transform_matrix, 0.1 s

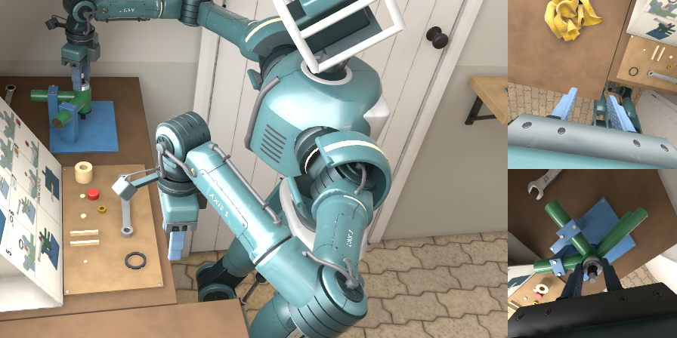R 486 -410 134, 0 0 -100, -45 -89 0, 33. L 356 279 294, 0 0 -100, 1 -100 0, 56. Base. Camera 496 950 1040, -27 -72 -64, -96 22 16
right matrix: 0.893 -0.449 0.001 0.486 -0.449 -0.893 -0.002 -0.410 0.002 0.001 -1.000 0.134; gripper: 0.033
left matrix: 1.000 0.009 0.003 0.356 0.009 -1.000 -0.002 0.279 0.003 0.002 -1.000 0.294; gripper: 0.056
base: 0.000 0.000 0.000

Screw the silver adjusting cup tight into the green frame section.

right matrix: 0.557 -0.830 -0.010 0.484 -0.830 -0.557 -0.001 -0.407 -0.004 0.009 -1.000 0.134; gripper: 0.001
left matrix: 1.000 0.009 0.003 0.355 0.009 -1.000 -0.003 0.280 0.003 0.003 -1.000 0.294
